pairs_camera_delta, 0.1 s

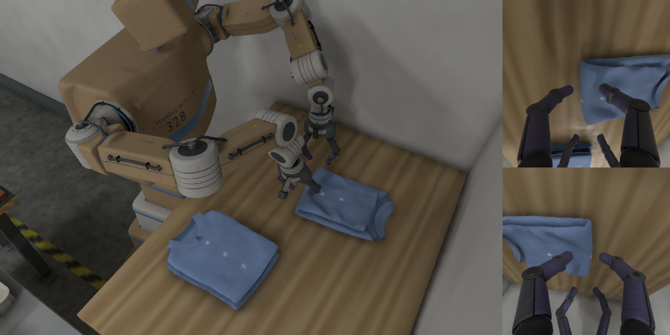R 138 61 1099, 25 46 85, -87 -28 41, 40, tips 0 -29 146, 0 28 146. L 202 -28 1177, 9 72 68, 88 27 -40, 40, tips 0 28 146, 0 -28 146. Base. Camera 1744, -2 -67 -74

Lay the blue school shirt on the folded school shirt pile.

R: position x=+1 y=+3 z=+2 grip=-8 thumb thumb_x=+0 thumb_y=+4 thumb_z=-1 index index_x=+0 index_y=-6 index_z=-1 | L: position x=+1 y=+2 z=+3 grip=-8 thumb thumb_x=+0 thumb_y=-5 thumb_z=-1 index index_x=+0 index_y=+6 index_z=-1 | base forward=+0 left=+0 turn_left=+0.0
